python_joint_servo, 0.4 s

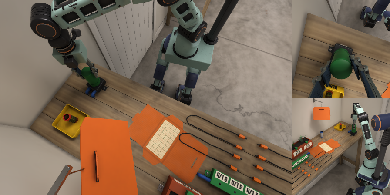R joints 28 31 -30 73 16 79 -81, 410 -406 117, 1 -1 -100, -41 91 -1, 51. Torso joints 223. Base. Camera 632 -39 668, -32 -13 -94, -30 95 -3
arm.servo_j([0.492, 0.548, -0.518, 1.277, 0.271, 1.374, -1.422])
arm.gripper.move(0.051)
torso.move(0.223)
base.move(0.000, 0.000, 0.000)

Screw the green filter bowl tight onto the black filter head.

arm.servo_j([0.401, 0.591, -0.683, 1.269, 0.368, 1.400, -0.555])
arm.gripper.move(0.042)
